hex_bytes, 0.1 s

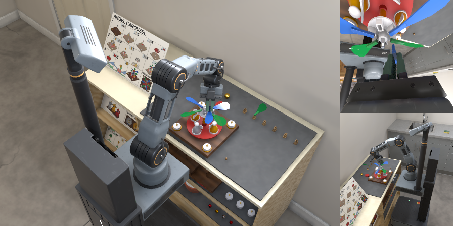R 149 1213 1069, -5 89 -45, 99 -1 -13, 7. Base. Camera 1421, -2 76 65, 100 2 0

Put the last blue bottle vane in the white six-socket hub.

8057E48118127F9828EFF800800800
